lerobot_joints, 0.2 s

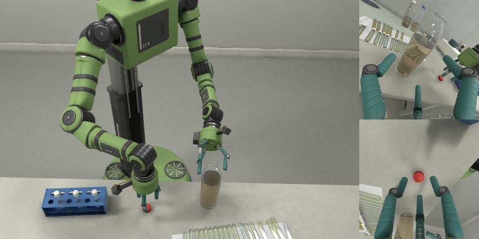R joints 39 46 -33 81 55 -98 -85, 502 -372 955, 0 0 -100, -98 -18 0, 56. L joints 26 -1 -41 75 -128 19 24, 580 -160 1013, 62 -77 -17, -30 -43 85, 102. Torso joints 858. Camera 1019 -745 1962, -50 50 -70, 70 72 2
{"right_j1.pos": 39.0, "right_j2.pos": 46.2, "right_j3.pos": -32.5, "right_j4.pos": 80.9, "right_j5.pos": 55.0, "right_j6.pos": -98.2, "right_j7.pos": -85.4, "right_grip.pos": 54, "left_j1.pos": 25.9, "left_j2.pos": -0.8, "left_j3.pos": -41.4, "left_j4.pos": 75.3, "left_j5.pos": -128.4, "left_j6.pos": 19.0, "left_j7.pos": 23.9, "left_grip.pos": 100, "t1.pos": 858.1}

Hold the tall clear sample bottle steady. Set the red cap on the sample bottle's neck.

{"right_j1.pos": 39.0, "right_j2.pos": 46.1, "right_j3.pos": -32.6, "right_j4.pos": 80.9, "right_j5.pos": 54.9, "right_j6.pos": -98.2, "right_j7.pos": -85.5, "right_grip.pos": 50, "left_j1.pos": 28.9, "left_j2.pos": 2.2, "left_j3.pos": -47.4, "left_j4.pos": 75.2, "left_j5.pos": -132.0, "left_j6.pos": 15.4, "left_j7.pos": 33.7, "left_grip.pos": 100, "t1.pos": 858.4}
